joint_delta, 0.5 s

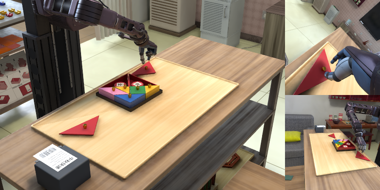R joints 98 13 -121 106 93 -24 -4, 380 116 68, 0 -1 -100, -6 100 -1, 17, tips 13 19 105, 13 60 105, 6 37 62, -8 34 55, -18 32 50. Torso joints 617. Base. Camera 1377 -1167 838, -54 68 -51, 79 62 -1

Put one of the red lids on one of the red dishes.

R461496513489441490535499t500500500i500500500m500500500r500500500l500500500 B500500500
